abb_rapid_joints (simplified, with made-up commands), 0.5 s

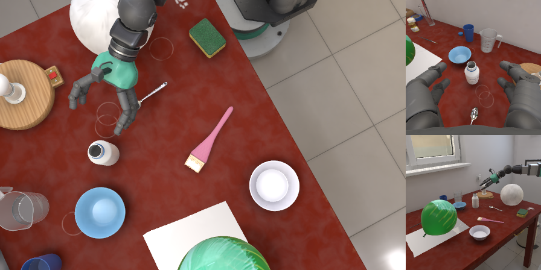R joints -32 47 28 1 -33 90, 695 403 985, 71 45 -55, 53 -85 0, 98, tips 18 -57 147, 18 57 147, -18 57 147, -18 -57 147. Torso joints 790. Camera 563 642 1823, -6 -10 -99, -88 47 0
MoveAbsJ [-31.9,46.9,28.2,0.6,-33.3,89.6], v10, fine, tool0;
g_MoveTo 98.2;
Set_thumb [18.4,-57.2,146.7];
Set_index [18.4,57.0,146.9];
Set_middle [-18.4,57.0,146.9];
Set_ring [-18.4,-57.0,146.9];
Set_torso [790.2];

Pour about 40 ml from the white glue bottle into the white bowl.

MoveAbsJ [-31.9,45.6,26.9,0.6,-32.1,89.5], v150, fine, tool0;
Set_thumb [18.4,-57.4,147.2];
Set_index [18.4,57.4,146.8];
Set_middle [-18.4,57.4,146.8];
Set_ring [-18.4,-57.4,146.8];
Set_torso [732.2];
